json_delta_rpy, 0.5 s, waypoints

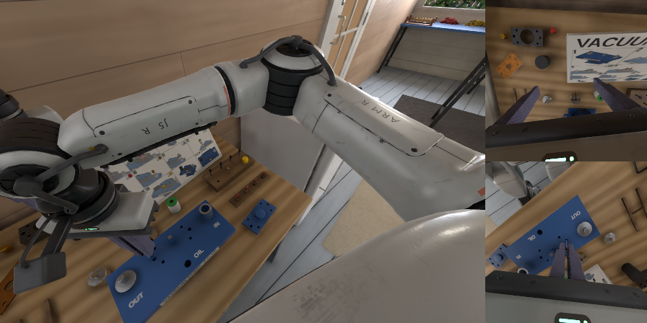R 337 94 933, 0 0 -100, 38 93 0, 6. L 540 221 978, 0 0 -100, 53 -85 0, 128. Base. Camera 143 -34 1310, 63 -29 -72, -42 -91 0

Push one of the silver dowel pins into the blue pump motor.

{"right": {"position": {"x": 0.0, "y": -0.1, "z": -9.0}, "grip": 0.00}, "left": {"position": {"x": 0.0, "y": -0.2, "z": 0.0}}, "base": {"forward": -0.2, "left": 0.0, "turn_left": 0.0}}
